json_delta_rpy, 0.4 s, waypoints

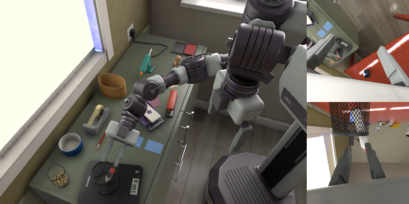R 809 -13 145, 57 78 -25, -82 52 -25, 32. L 515 101 410, 0 0 -100, 0 100 0, 104. Camera 764 366 871, -18 -63 -75, -96 26 1

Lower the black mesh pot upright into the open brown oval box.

{"right": {"position": {"x": -0.7, "y": -4.9, "z": 5.1}, "rotation": {"roll": -21.0, "pitch": -14.1, "yaw": 5.0}}, "left": {"position": {"x": 0.3, "y": 0.6, "z": -0.3}, "rotation": {"roll": -0.1, "pitch": -0.1, "yaw": 0.0}}}
